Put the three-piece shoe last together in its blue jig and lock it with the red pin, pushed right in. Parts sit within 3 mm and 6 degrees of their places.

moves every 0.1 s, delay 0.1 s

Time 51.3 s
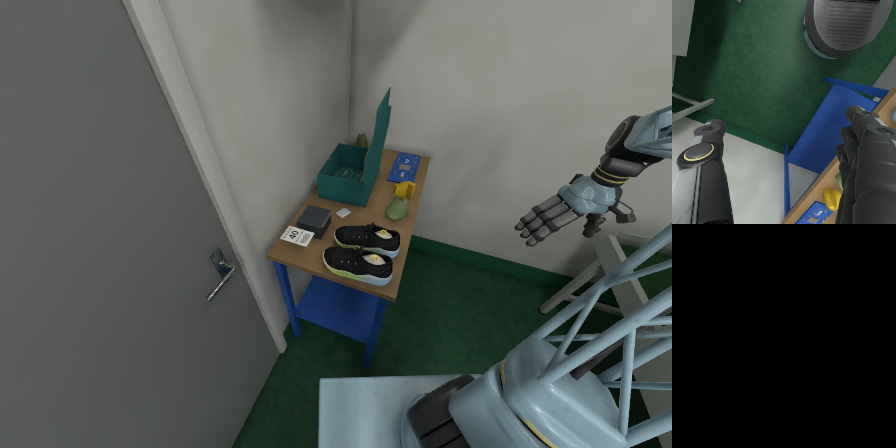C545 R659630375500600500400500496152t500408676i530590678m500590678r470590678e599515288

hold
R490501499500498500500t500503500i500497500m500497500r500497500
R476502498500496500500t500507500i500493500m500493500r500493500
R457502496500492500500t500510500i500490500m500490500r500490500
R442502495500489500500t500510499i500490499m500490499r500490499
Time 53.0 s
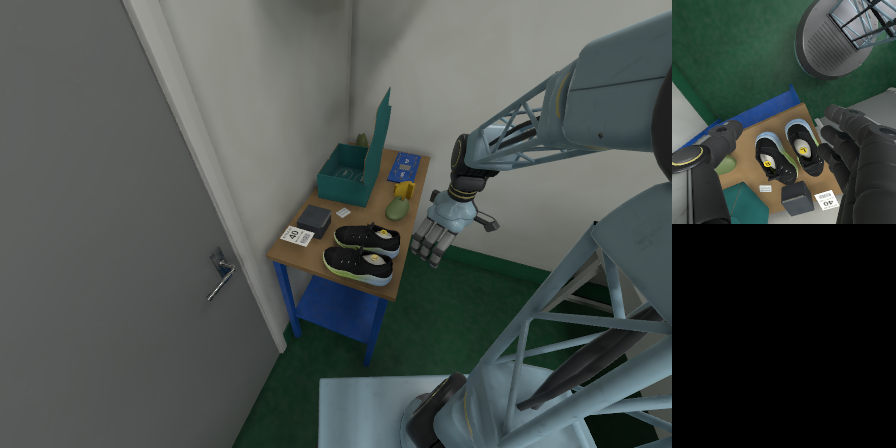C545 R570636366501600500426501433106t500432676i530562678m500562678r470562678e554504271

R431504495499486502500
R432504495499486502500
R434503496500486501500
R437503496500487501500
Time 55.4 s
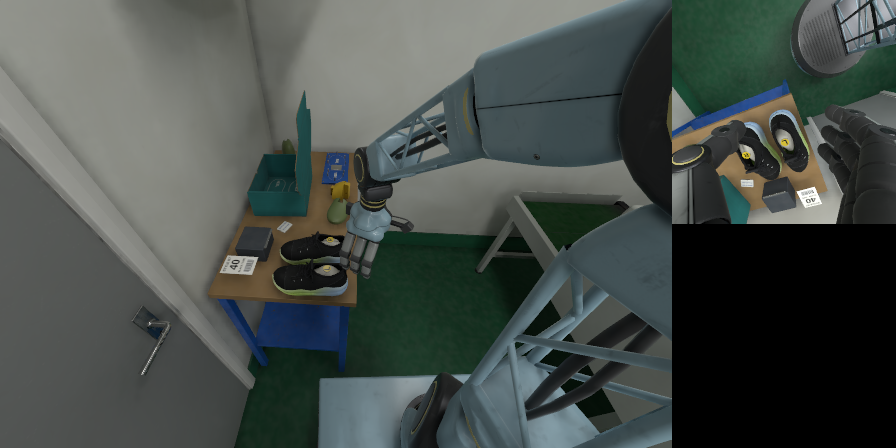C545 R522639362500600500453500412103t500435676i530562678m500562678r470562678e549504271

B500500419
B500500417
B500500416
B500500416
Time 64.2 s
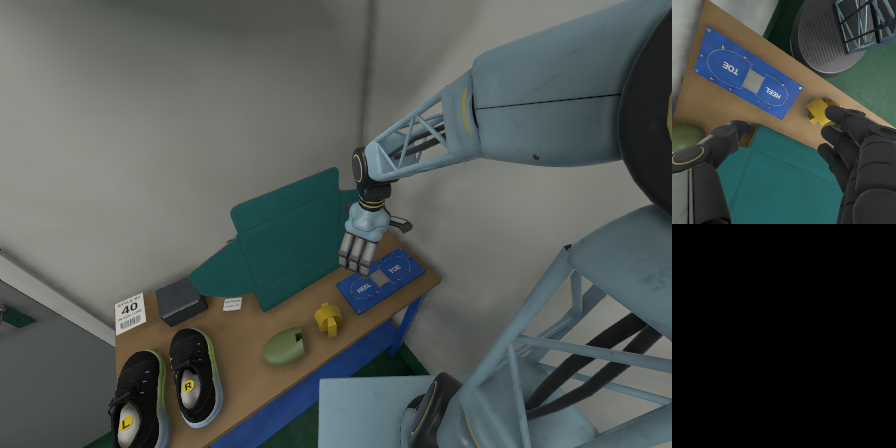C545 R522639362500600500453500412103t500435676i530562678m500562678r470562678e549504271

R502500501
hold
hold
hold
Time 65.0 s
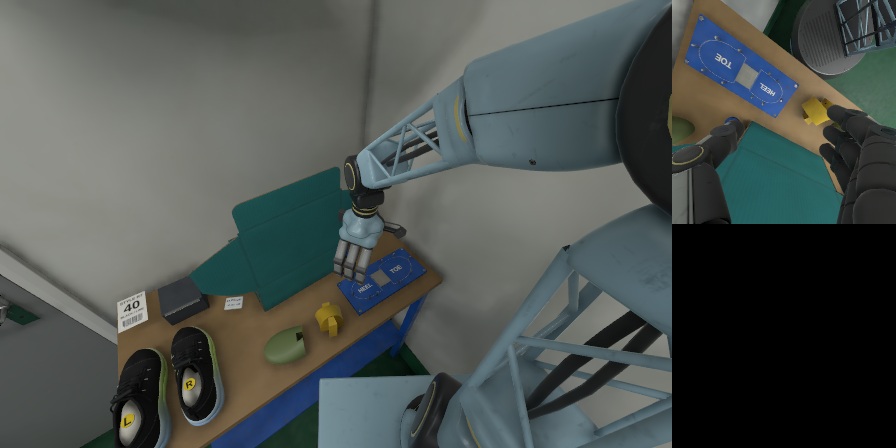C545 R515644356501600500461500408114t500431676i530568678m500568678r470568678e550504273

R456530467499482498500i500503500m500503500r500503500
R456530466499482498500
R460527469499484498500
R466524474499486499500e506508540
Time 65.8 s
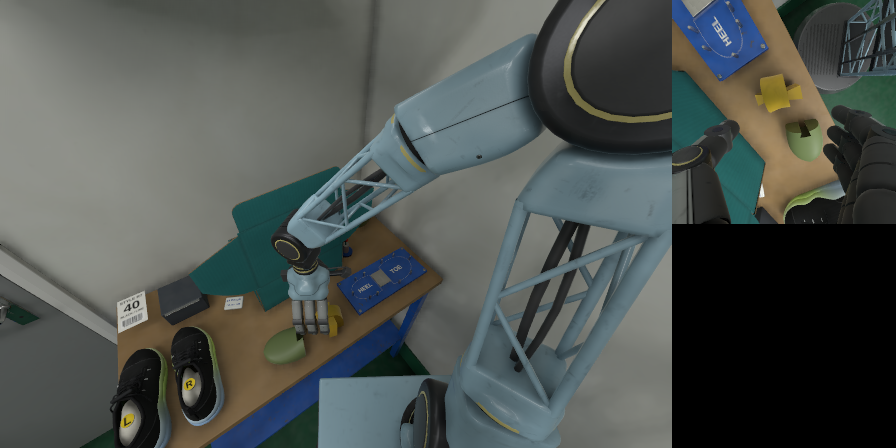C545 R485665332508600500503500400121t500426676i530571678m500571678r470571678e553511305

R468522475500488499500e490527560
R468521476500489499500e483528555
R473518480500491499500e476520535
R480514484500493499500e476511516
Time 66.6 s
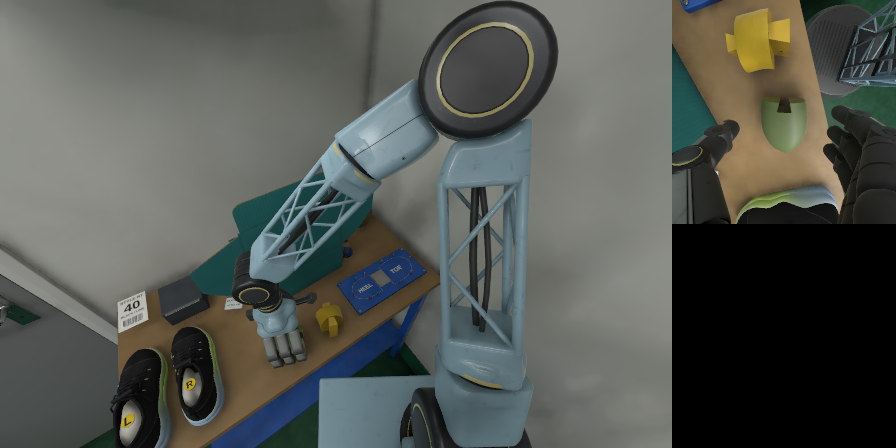C545 R469675320510599502522500402121t500426676i530571678m500571678r470571678e541522327

R500509499t500502500i500499500m500499500r500499500
R500520499t500504500
R499530499500499500500t500511501i500495501m500495501r500495501
R499532498t500502500i500497500m500497500r500497500
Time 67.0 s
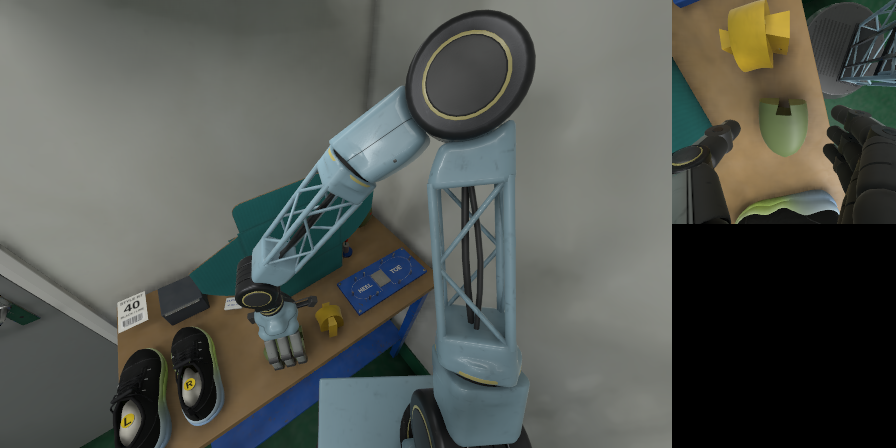C545 R469682320510599502522500403116t500430676i530570678m500570678r470570678e537526331

R500531498t500502500i500496500m500496500r500496500
R500527499t500501499i500495499m500495499r500495499
R501520500t500506500i500493500m500493500r500493500
R501513500t500509500i500491500m500491500r500491500
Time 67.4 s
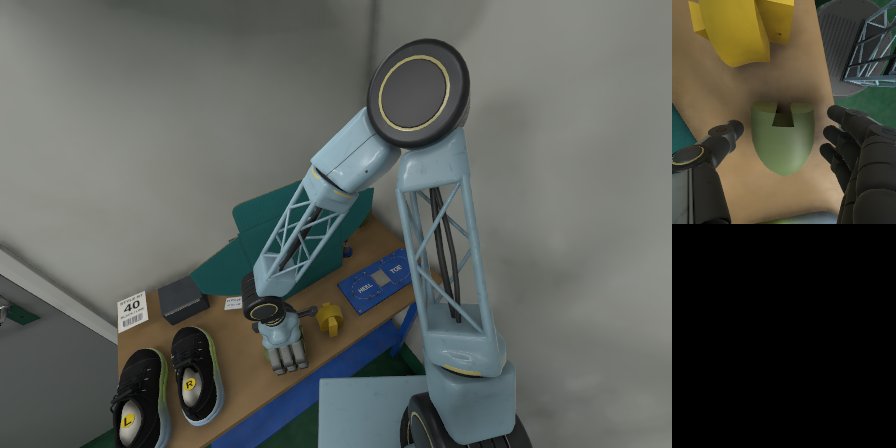C545 R469694320510599502523499403106t500434676i530563678m500563678r470563678e528532337

Rt500509500i500490500m500490500r500490500
R500502500t500507500i500489500m500489500r500489500
Rt500498500i500495500m500495500r500495500
Rt500496500i500499500m500499500r500499500
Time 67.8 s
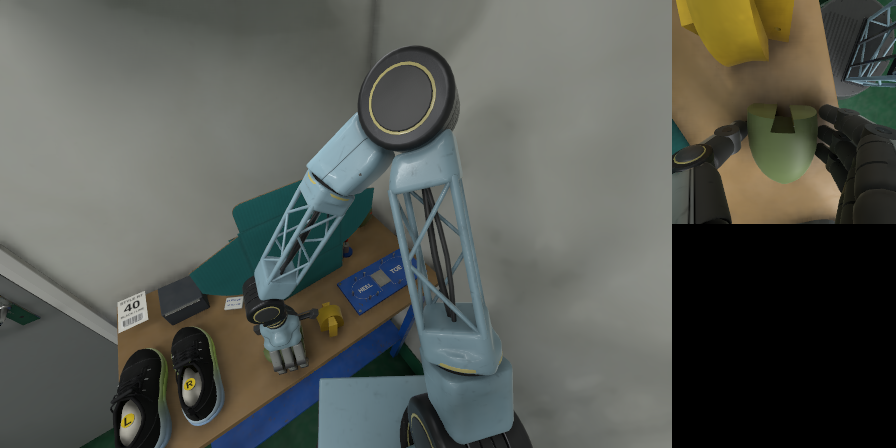C545 R469695320510599502523500403092t500440676i530553678m500555678r470555678e527532338

R500500500t500506500i500498500m500497500r500497500
Rt500517500i500493500m500493500r500493500
Rt500521498i500490499m500489499r500489499
Rm500488499r500488499
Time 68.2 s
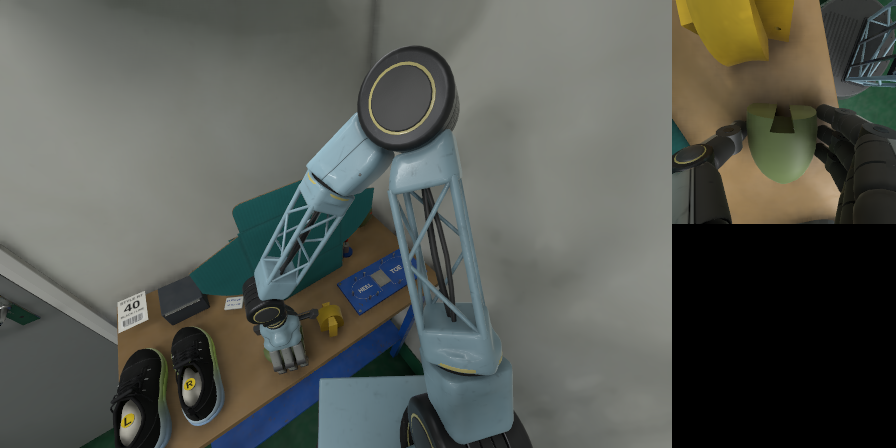C545 R469695320510599502523500403089t500441676i530548678m500554678r470554678e527532337

Rt500522498i500490499m500484499r500484499
hold
R500498500
R500490500
R500478500500503500500
R503462503500511500500
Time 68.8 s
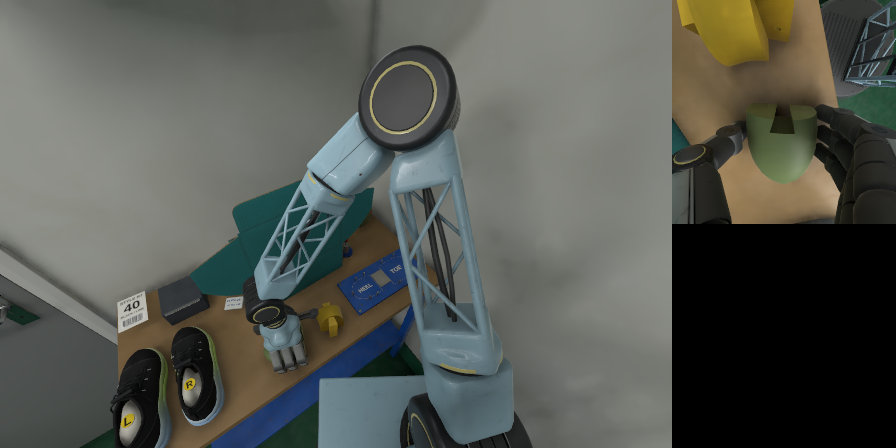C545 R469693320510599502523500403089t500441676i530548678m500553678r470554678e530530335

R506450506500520500500
R510450511500526500500
R515456515500529500500
R520466521499530500500e532481468
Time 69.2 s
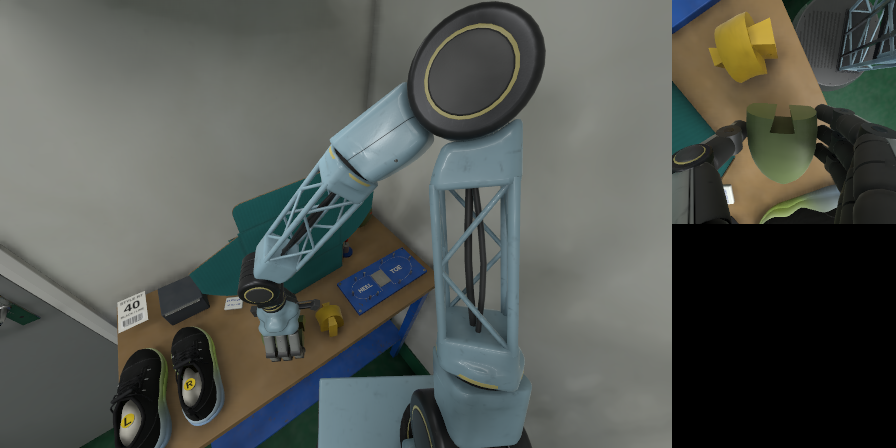C545 R471677322510599500499500400089t500441676i530548678m500553678r470554678e540521324

R524473524499532500500e528485471
R529481526500533500500
R532486528500533500500
R535492530500533500500
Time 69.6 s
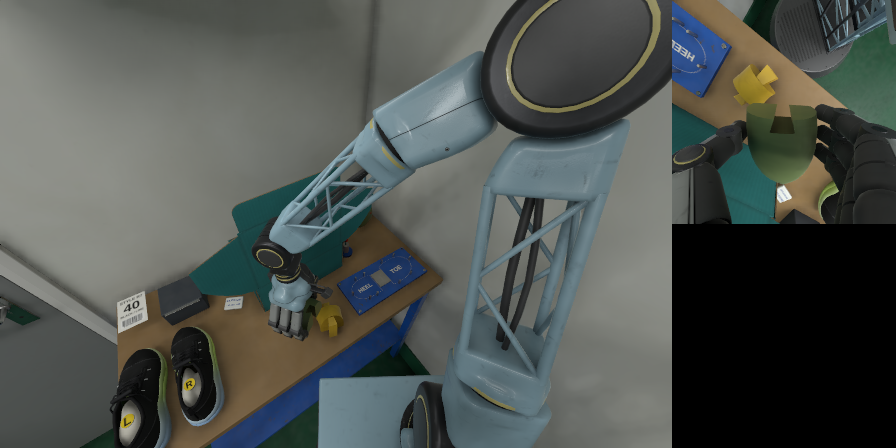C545 R482664332508600495451500413089t500441676i530548678m500553678r470554678e554512308

R537497532500534499500
R539502532500534499500
R540505531500533500500
R542507532501533500500
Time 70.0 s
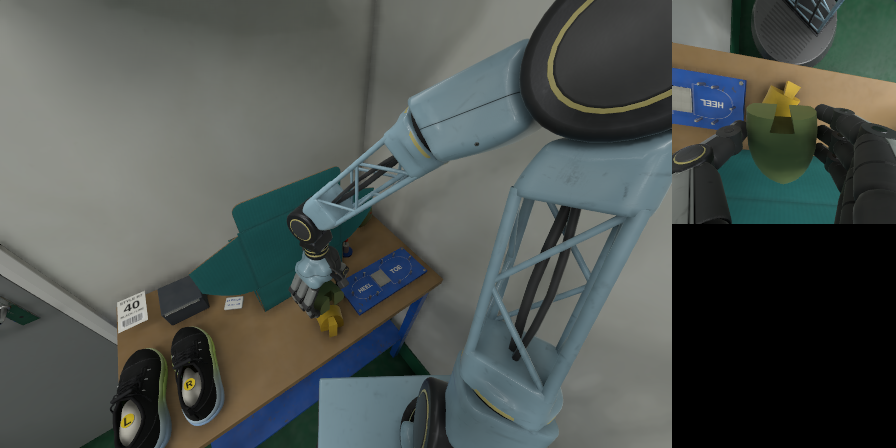C545 R497664345505599491416499446089t500441676i530548678m500553678r470554678e559511305

R543509532501532499500
R543511531500532499500
R544513530500532500500
R545515530501532499500
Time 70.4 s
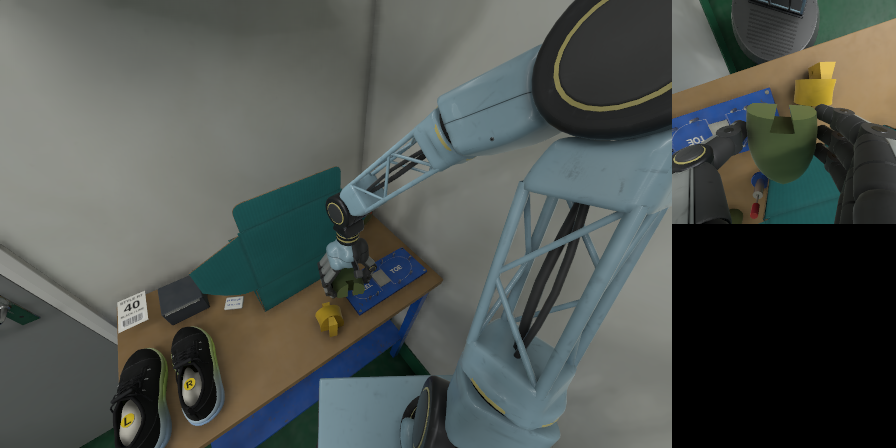C545 R512667357501599489401499483089t500441676i530548678m500553678r470554678e563512307

R545515530501531499500
R544516530501531499500
R545516530501531499500
R545517529501532499500
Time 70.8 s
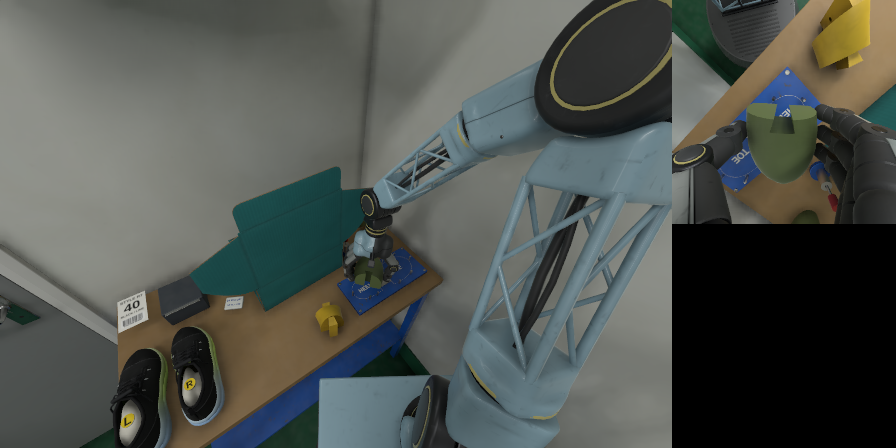C545 R532675371496599490406499534089t500441676i530548678m500553678r470554678e571517315

R543517529501531499500
R540516527501530499500
R536514525500527499500
R527510519501522499500
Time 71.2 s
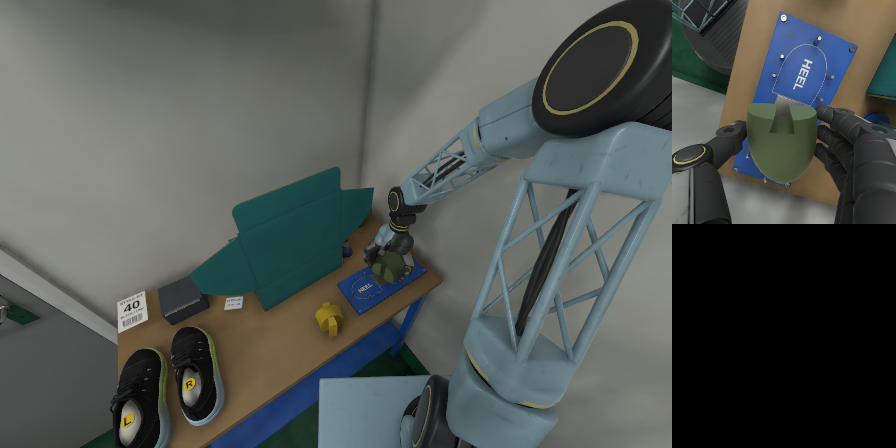C545 R549682383492599493429500571089t500441676i530548678m500553678r470554678e576522322

R518507514501515499500
R508503507501508500500
hold
R500499500
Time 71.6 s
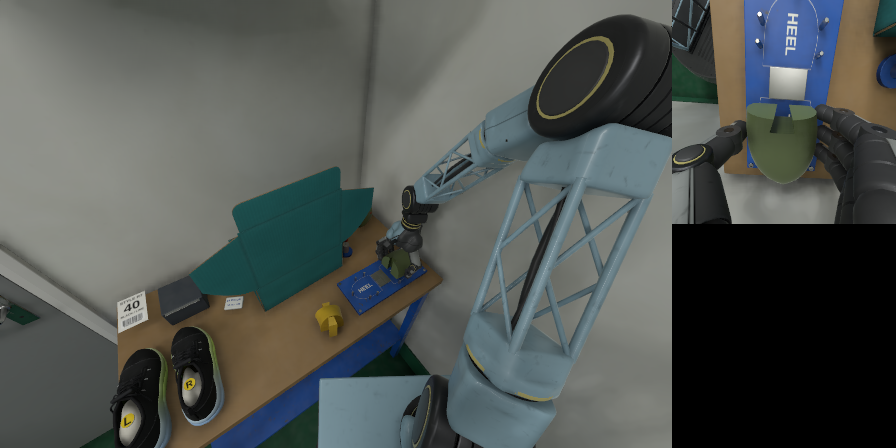C545 R556685388491599495444499583089t500441676i530548678m500553678r470554678e578523324

hold
hold
R500499500500500499500
R499501500
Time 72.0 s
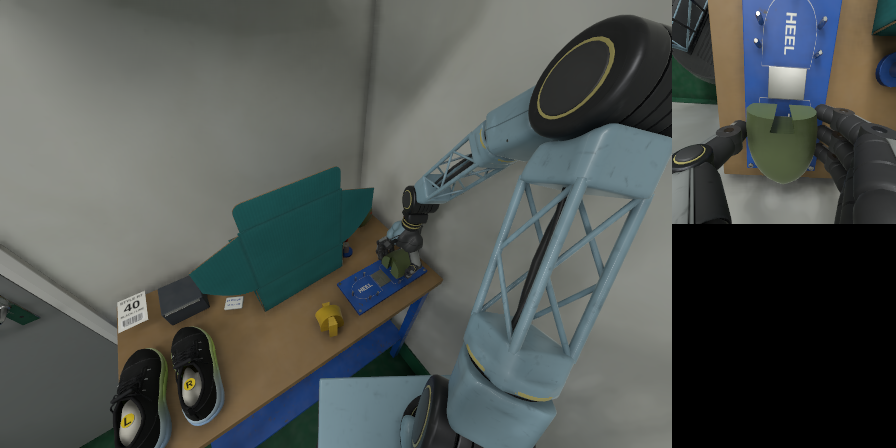C545 R555685388491599495444499583089t500441676i530548678m500553678r470554678e577523324

R497504501501500500500
R497508501502500500500
R498512501
R499513500
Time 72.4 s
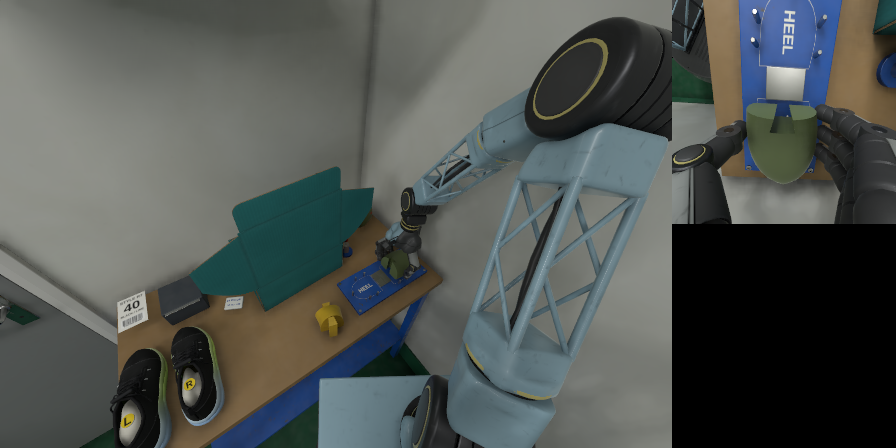C545 R554687388491600496444498583089t500441676i530548678m500553678r470554678e577524327

R500513500
R500510500e506506508
R500507500e505505506
Re503503503
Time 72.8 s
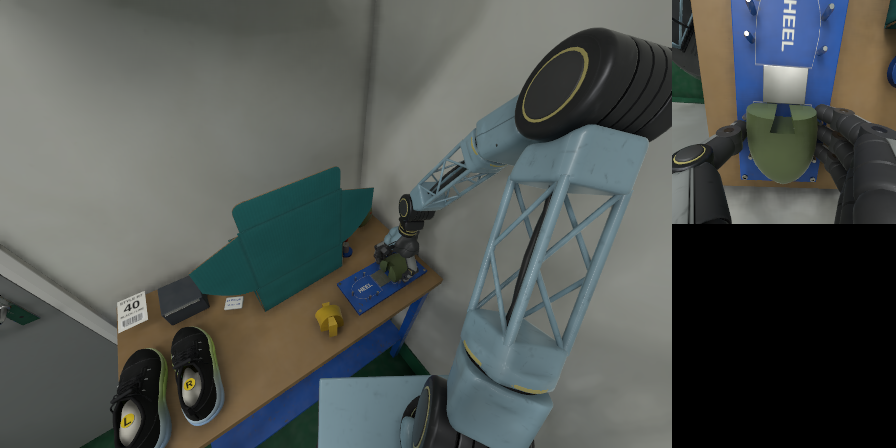C545 R554692388492600496444498583089t500441676i530548678m500553678r470554678e579527330

hold
R500502500
hold
hold
Rt500511500i500496500m500492500r500492500
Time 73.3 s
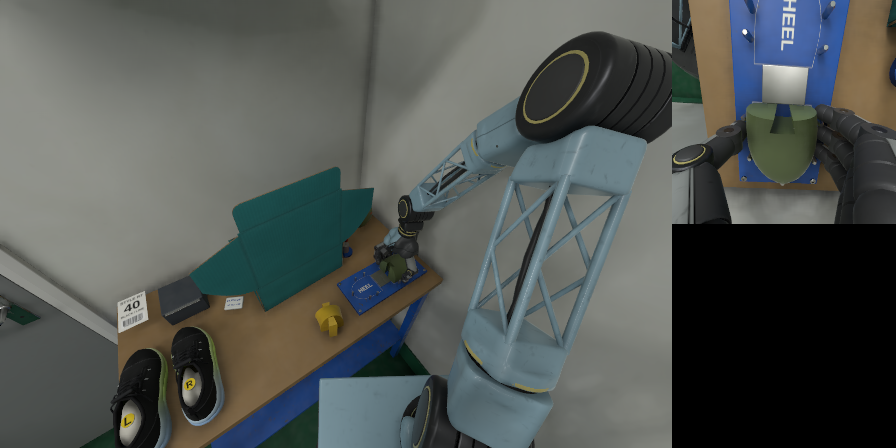C545 R554692389492600496444499583092t500438676i530548678m500554678r470554678e579527330

R501501500t500499500i500499500m500499500r500499500
R501500500i500501500m500501500r500501500
hold
R500499500t500500501i500501500m500501500r500501500
R500497500t500499500i500502500m500501500r500501500
R500490500t500496500i500506500m500506500r500506500
R500481500t500491500i500512500m500509500r500509500
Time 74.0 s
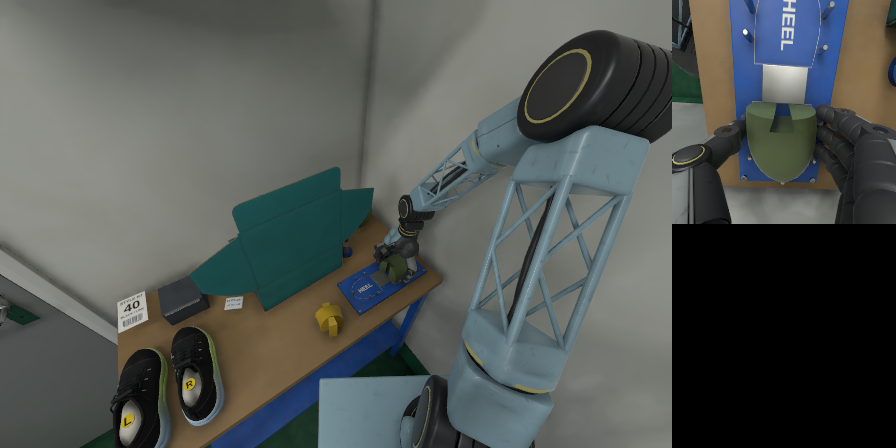C545 R554691388492600496444498583096t500437676i530551678m500556678r470557678e579526329

R501467501t500491500i500516500m500510500r500510500
R502457504t500502500i500505500m500499500r500499500
R503449510t500502500i500502500m500499500r500499500
R505447517t500504500m500499500
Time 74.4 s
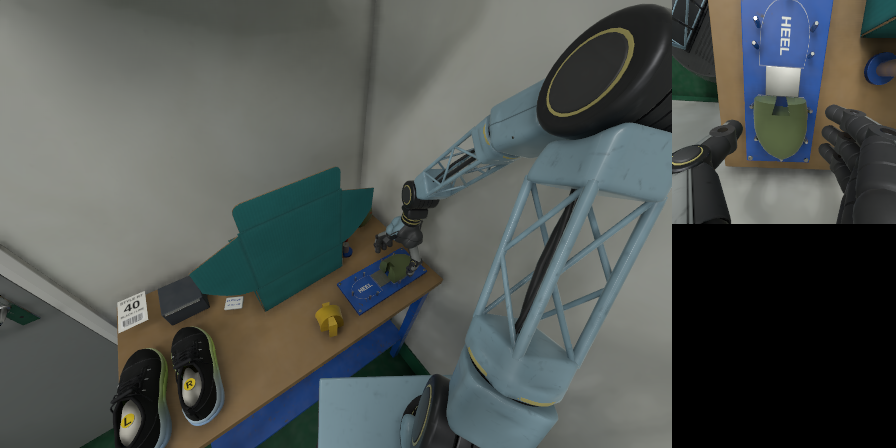C545 R555675390492600497444498583104t500433676i530562678m500561678r470562678e577519318

R505447526t500502500
R505449532
R502453538
R498457542
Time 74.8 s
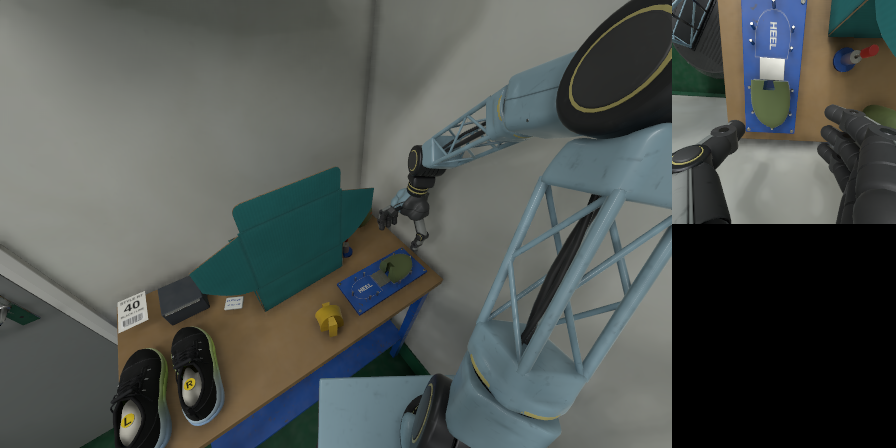C545 R557654402492600497444498583104t500435676i530562678m500562678r470562678e575516313

R493463545500500499500
R489469547501499498500
R484477547501494497500
R479486546501490497500
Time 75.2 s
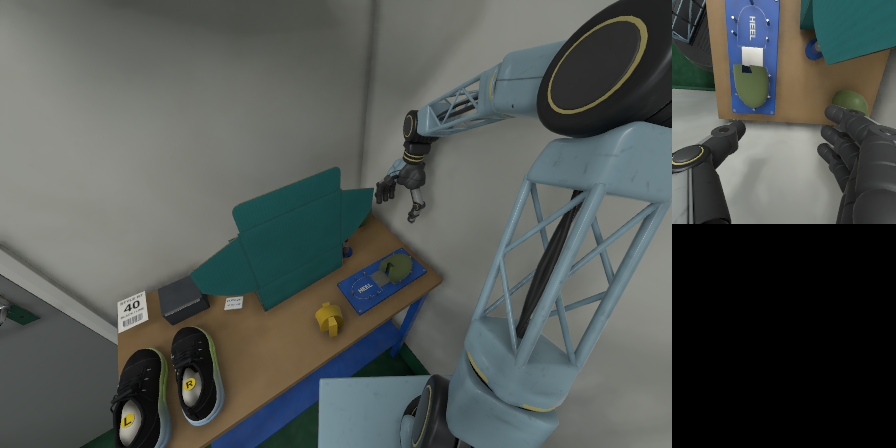C545 R552640421494600497442499581104t500435676i530562678m500562678r470562678e574520321

R475497545502487497500
R473506544502485498500
R471516543502485498500
R471526541502486498500
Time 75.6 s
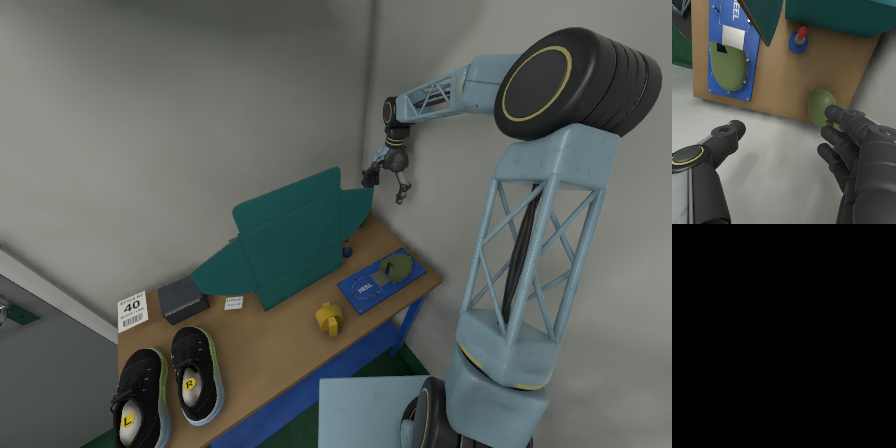C545 R542641438498600498427500568104t500435676i530562678m500562678r470562678e571530336

R472535539502488498500
R475541536502489498500
R479544532502491499500e493535536
R483543528502493500500e495534531
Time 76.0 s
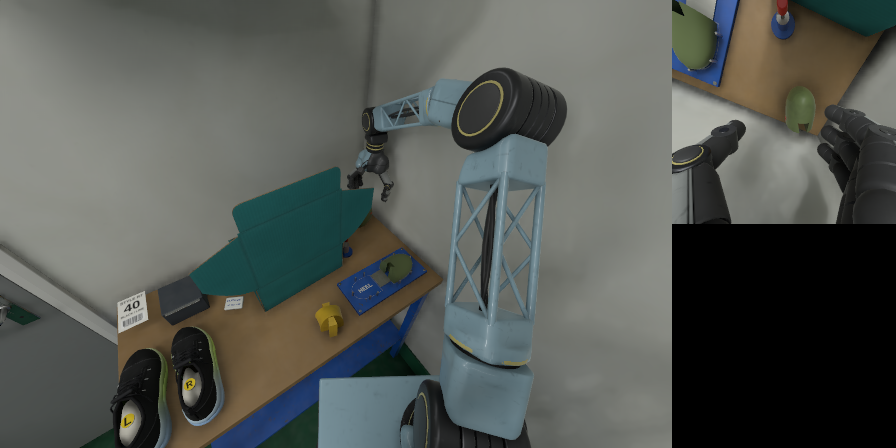C545 R531657453500600499417501556104t500435676i530562678m500562678r470562678e567544353

R488535521502496500500e496527523
R492525515e495519516
R496513507
hold
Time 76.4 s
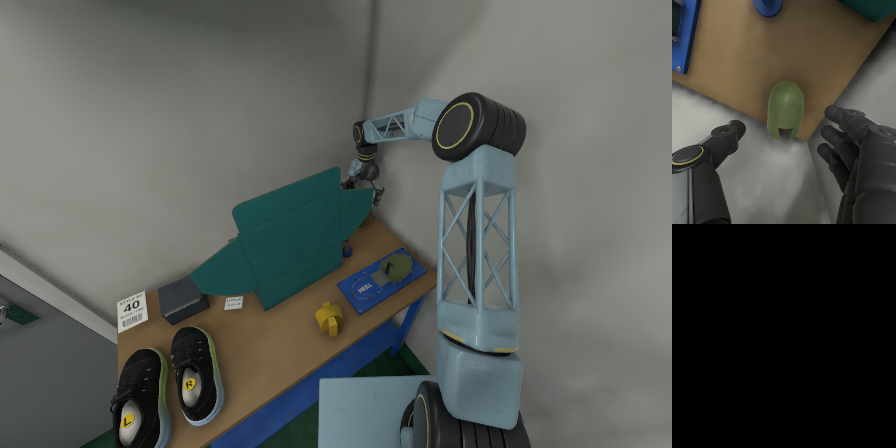C545 R528668460501600500415501553104t500435676i530562678m500562678r470562678e565553360

hold
hold
R499511500t500502500i500498500m500498500r500499500
R499522500500500501500t500503500m500499500
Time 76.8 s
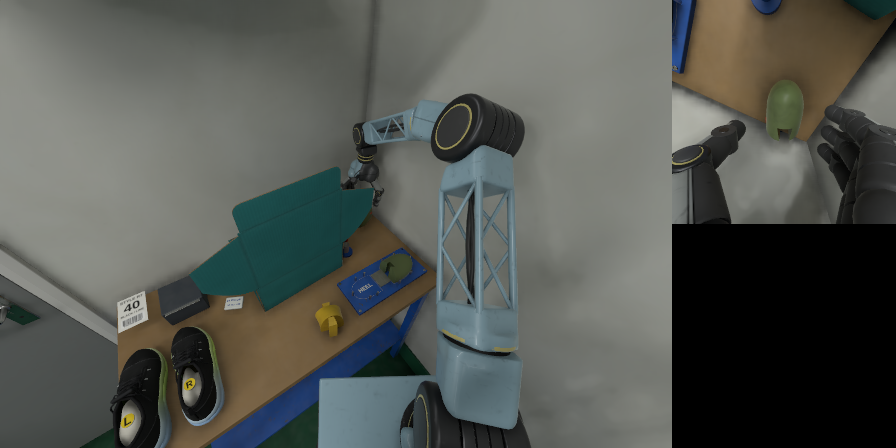C545 R528669460500600501415500553103t500435676i530562678m500562678r470562678e565553361

R498533499t500510500i500495500m500495500r500495500
R499536499t500502500i500498500m500498500r500498500
R499536499t500503500i500495500m500495500r500495500
R499531500t500502500i500494500m500494500r500494500
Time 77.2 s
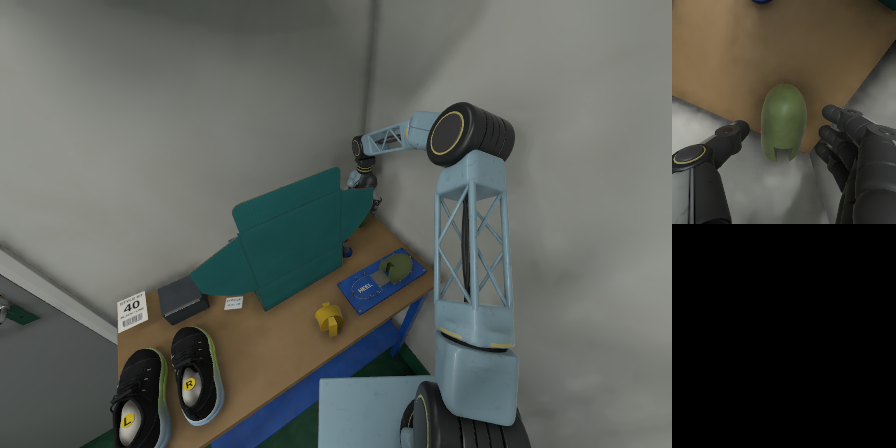C545 R527683460500600500415500553095t500440676i530558678m500558678r470559678e565559365

R499523499t500506500i500491500m500491500r500491500
R500514499501500501500t500509500i500489500m500489500r500490500
R500507499t500509500i500488500m500489500r500489500
Rt500508500i500495500m500495500r500495500
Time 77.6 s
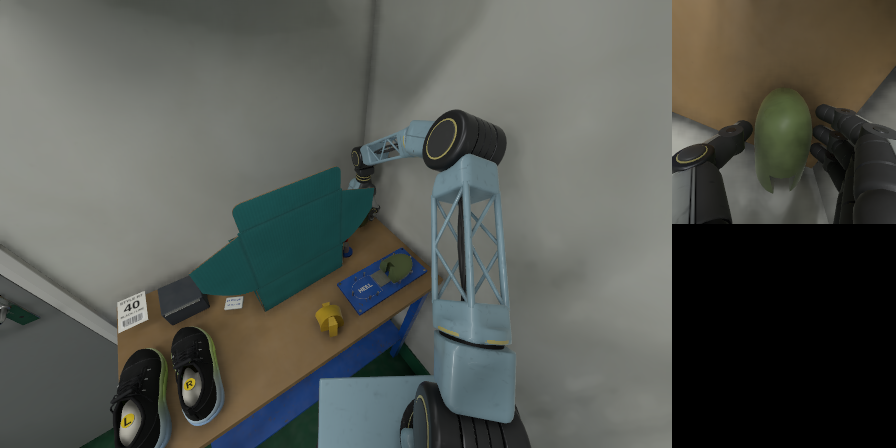C545 R527690459499600501415499553079t500446676i530548678m500548678r470549678e564562367

Rt500509500i500495500m500501500r500495500
Rt500503500i500498500m500498500r500498500
Rt500510498i500494499m500492499r500494499
Rt500517497i500491499m500486499r500490499
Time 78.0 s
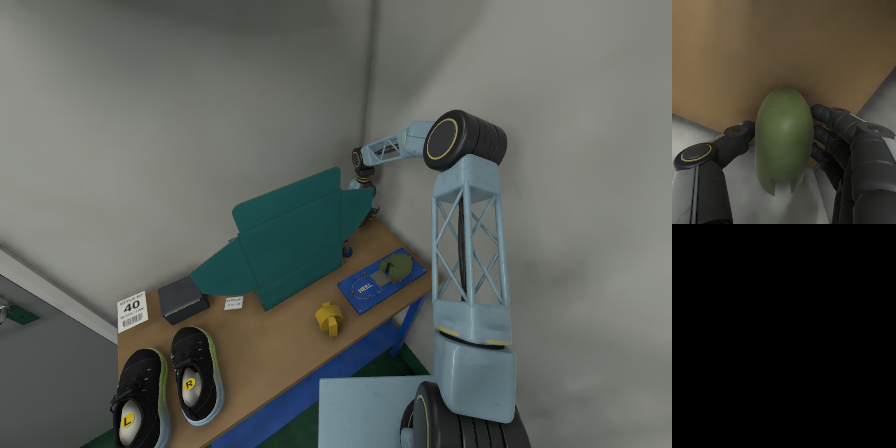C545 R527690459499600501415498553073t500451676i530542678m500547678r470545678e565562367

Rt500519496i500491498m500486498r500489498
Rt500521496i500491499m500484498r500486498
Rt500520496
Rt500519497i500493499r500487498
R500498500t500518497i500494499m500486498r500488498
R500489500t500517497r500489498
R501477500
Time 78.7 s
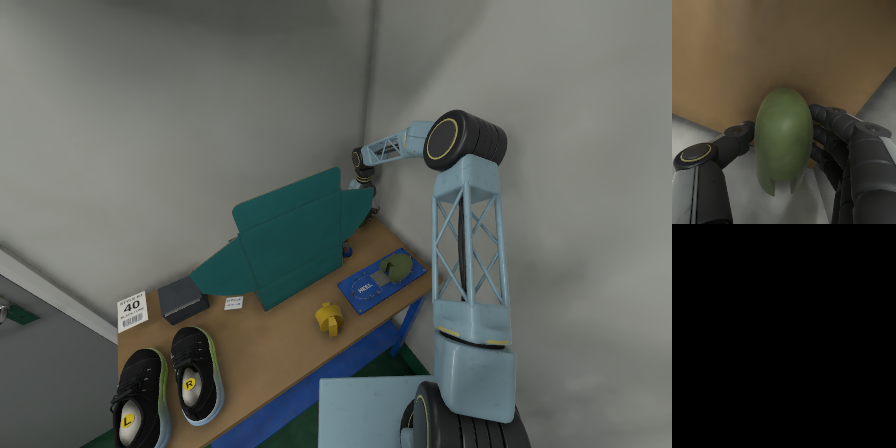C545 R527690459499600501415498553070t500452676i530538678m500546678r470543678e565561366

R504460496500503500500i500495499
R508447492500507500500m500487498
R513440485500511500500
R518441479499514500500
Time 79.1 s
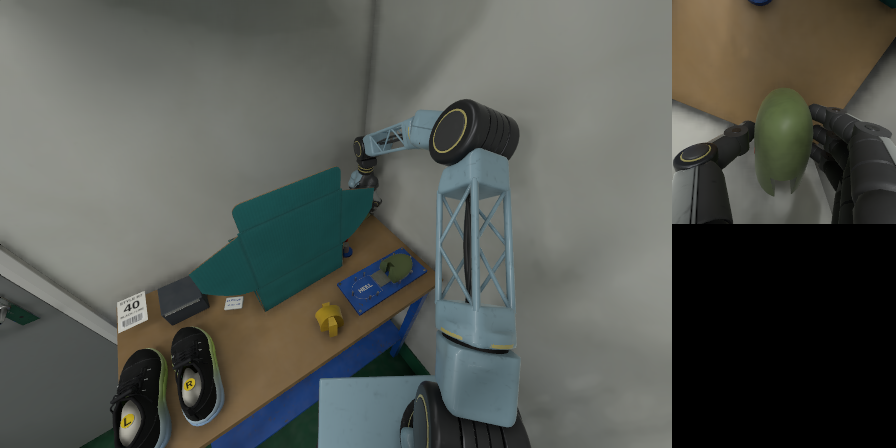C545 R529673457499600501419498558070t500452676i530538678m500546678r470543678e566550358

R522445473499515500500e509462464
R525448469499515500500
R528452464499515500500
R529457460499515500500
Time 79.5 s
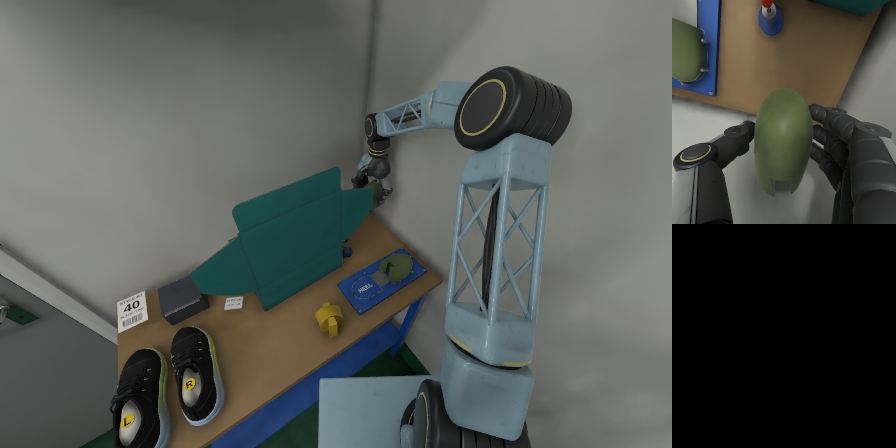C545 R538651446499600501432498574070t500452676i530538678m500546678r470543678e569534341

R529463455499514500500
R529467451500511500500
R527474448500506500500
R523481447
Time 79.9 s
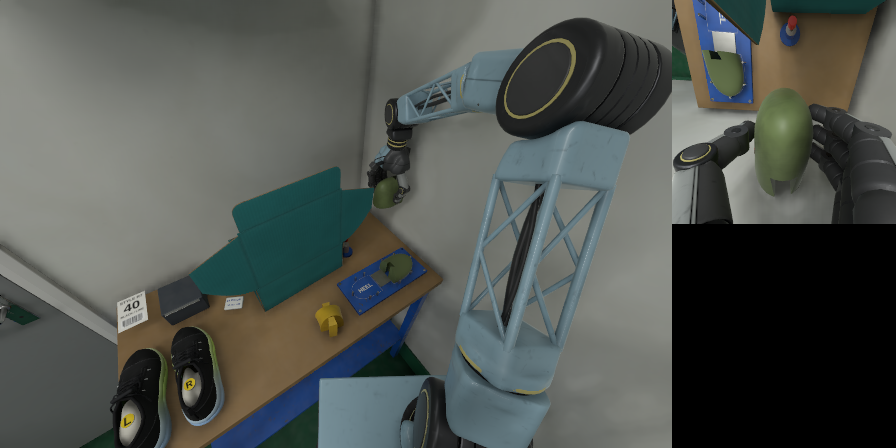C545 R550637428499600502446497584070t500452676i530538678m500546678r470543678e570519320

R518492446
R512501447500500500500
R504511448
R497519451
